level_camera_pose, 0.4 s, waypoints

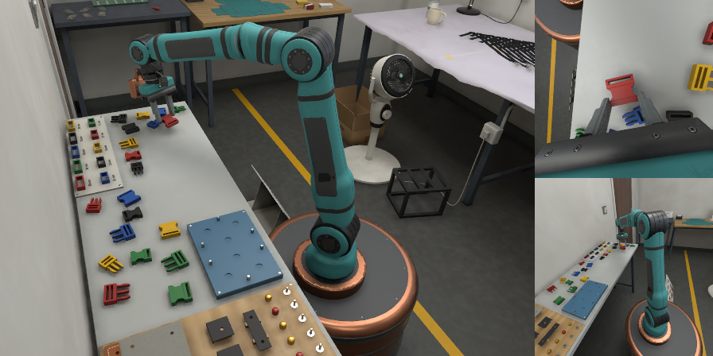R -322 730 1299, 19 97 -14, -67 3 -74, 46. Base. Camera 1632, 2 60 80, 100 -4 0
R419682575519597486433503426046 B500500500

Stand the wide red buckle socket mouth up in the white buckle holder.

R403677543483598513472508404036
